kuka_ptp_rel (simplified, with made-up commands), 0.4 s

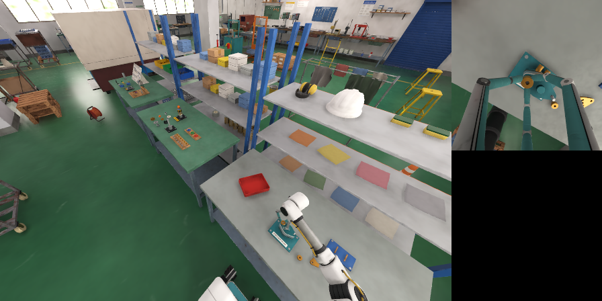R joints 64 14 -72 97 65 -104 163, 549 47 966, 0 0 -100, 5 -100 0, 22, tips 0 -17 198, 17 9 199, -15 9 199. Torso joints 458. Base. Camera 38 53 1986, 50 50 -71, 71 -71 0

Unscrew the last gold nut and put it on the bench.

PTP_REL {A1 1.15, A2 0.40, A3 -1.30, A4 0.11, A5 1.22, A6 1.01, A7 -11.73}
GRIP(7.3)
SET_thumb({thumb_x 0.0, thumb_y 2.2, thumb_z -0.9})
SET_index({index_x -2.7, index_y -0.9, index_z -1.6})
SET_middle({middle_x 2.4, middle_y -1.7, middle_z -1.0})
